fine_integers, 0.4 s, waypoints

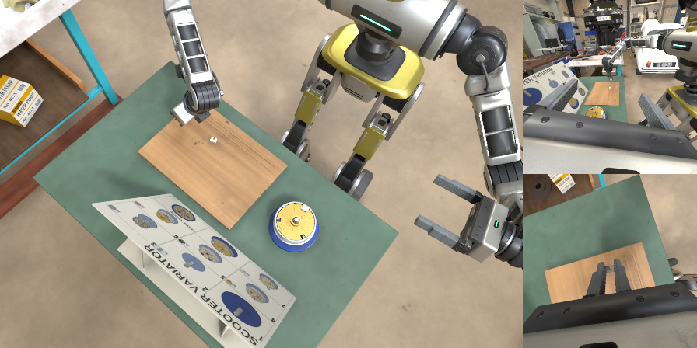R 411 -336 52, -9 -48 -87, -98 18 0, 16. L 402 283 307, 1 -100 -7, -96 1 -30, 110. Base. Camera 794 141 1002, -34 -20 -92, -56 83 3
41101,-33629,5182,17394,-20766,4563,1561,40236,28301,30689,11005,-14840,13901,11000,0,0,0

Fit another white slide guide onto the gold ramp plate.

41887,-29460,9182,20097,-18566,5341,1258,40259,28334,30677,11008,-14838,13900,11000,41,1,1
